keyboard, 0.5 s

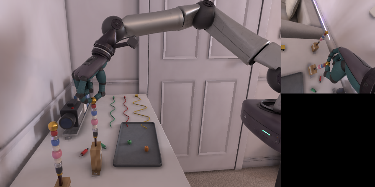R -140 183 528, 1 100 1, -62 1 -78, 5, tips 17 32 107, 20 60 108, 6 43 67, -10 40 59, -21 40 54. Base. Camera 401, 0 28 96, 100 0 0

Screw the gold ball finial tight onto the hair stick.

> d3 f1 w1 e50 x5 thumb -1 -5 2 index -1 6 4 middle 0 1 -2 ring 0 1 -1 little -1 2 -2
